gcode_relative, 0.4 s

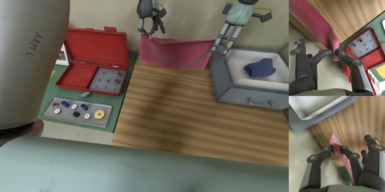R 646 -292 280, 0 0 -100, -92 39 0, 0, tips 0 -15 146, 23 77 145, 0 3 146, -23 77 145. L 663 54 278, -1 1 -100, -67 74 1, 2, tips 0 1 143, 23 -87 141, 0 -18 144, -23 -78 145. Base. Camera 125 6 586, 52 6 -85, 11 -99 0

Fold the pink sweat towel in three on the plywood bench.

T1 G91 G1 X-2.3 Y-0.5 Z-2.1 A0.0 B0.0 C0.0 S0.0
T2 G91 G1 X-2.1 Y1.0 Z-3.5 A0.0 B0.0 C0.0 S0.0
